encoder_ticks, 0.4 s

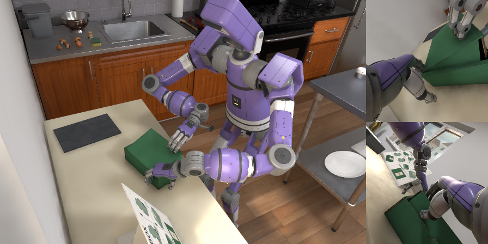R joints 75 34 -104 134 -37 -90 74, 419 -4 953, 72 0 -69, 63 42 66, 37, tips 15 21 124, 21 74 126, 4 73 125, -12 73 122. L joints 77 38 -65 89 81 -46 -26, 549 56 896, 8 -15 -99, -45 87 -17, 69, tips 15 -5 125, 21 -89 125, 4 -88 125, -12 -89 122. Torso joints 459. Base. Camera 1028 643 1772, -56 -57 -60, -73 68 5
2902,2435,866,3570,1621,1029,2886,37,15,21,124,21,74,126,4,73,125,-12,73,122,2924,2483,1307,3055,2973,1520,1753,69,15,-5,125,21,-89,125,4,-88,125,-12,-89,122,459,0,0,2048

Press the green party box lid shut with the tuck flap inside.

2930,2449,944,3613,1857,1038,2867,35,15,22,124,21,72,125,4,73,125,-12,73,122,2925,2484,1308,3058,2973,1519,1753,68,15,-5,125,21,-89,126,4,-88,125,-12,-89,122,459,0,0,2048
